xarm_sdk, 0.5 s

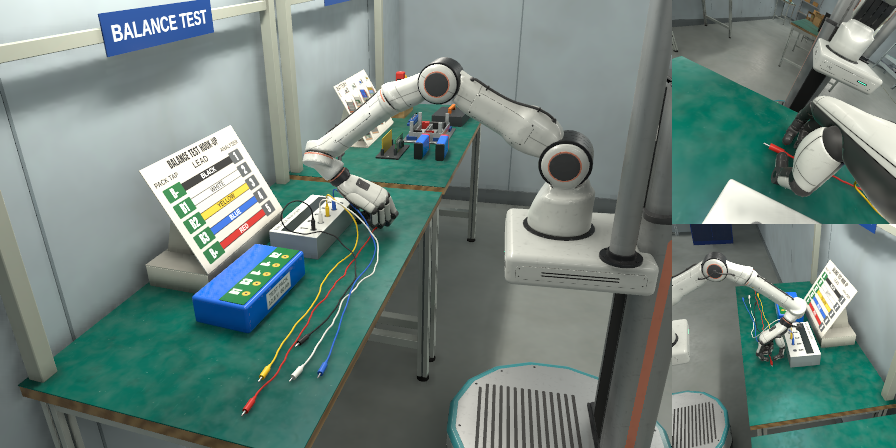R 567 -155 10, -4 -22 -97, -99 10 2, 7, tips 24 46 155, 25 87 157, 9 62 105, -14 57 94, -30 55 84. Base. Camera 229 1411 756, 26 -87 -42, -96 -26 -5
arm.set_servo_cartesian([566.6, -154.9, 9.8, 179.0, -12.9, -95.7])
arm.set_gripper_position(43)
arm.move_thumb(24.2, 46.1, 154.8)
arm.move_index(24.9, 87.0, 157.0)
arm.move_middle(9.1, 61.7, 105.0)
arm.move_ring(-14.3, 56.9, 94.0)
arm.move_little(-30.2, 55.2, 84.4)
base.move(0.0, 0.0, 0.0)

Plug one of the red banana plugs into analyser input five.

arm.set_servo_cartesian([566.7, -157.0, -5.2, 179.5, -12.9, -95.8])
arm.move_thumb(23.8, 46.6, 154.9)
arm.move_index(25.2, 87.0, 156.9)
arm.move_middle(9.0, 62.1, 104.5)
arm.move_ring(-14.4, 57.5, 93.1)
arm.move_little(-29.8, 55.1, 84.4)
